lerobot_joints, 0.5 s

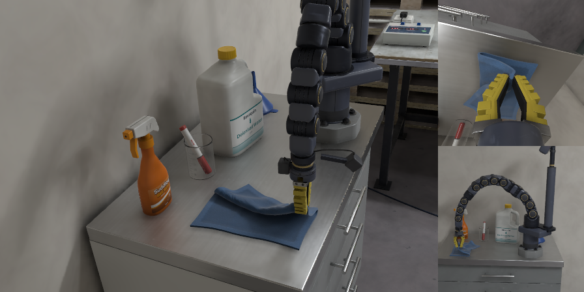R joints 44 19 -8 22 15 12 85, 361 -270 72, 1 -1 -100, 79 -62 1, 1. Camera 1040 -616 638, -84 23 -49, 31 95 -9
{"j1.pos": 44.0, "j2.pos": 18.5, "j3.pos": -7.9, "j4.pos": 21.7, "j5.pos": 14.8, "j6.pos": 12.3, "j7.pos": 85.5, "grip.pos": 1}

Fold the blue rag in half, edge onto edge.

{"j1.pos": 46.4, "j2.pos": 20.8, "j3.pos": -9.3, "j4.pos": 19.4, "j5.pos": 14.1, "j6.pos": 13.0, "j7.pos": 90.7, "grip.pos": 2}
